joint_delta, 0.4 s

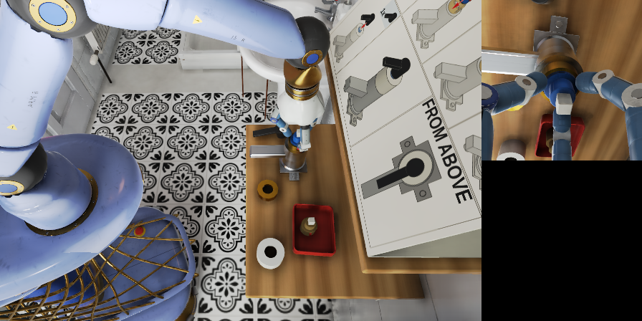R joints 6 34 -4 86 3 55 34, 594 -86 920, 10 -2 -99, 70 -71 8, 32, tips 0 -24 147, 20 12 147, -21 12 147. Torso joints 479. Camera 335 -405 1486, 18 47 -86, 92 -39 -3

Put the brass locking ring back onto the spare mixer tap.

R500492500500498505496515t500491500i508504500m493504500
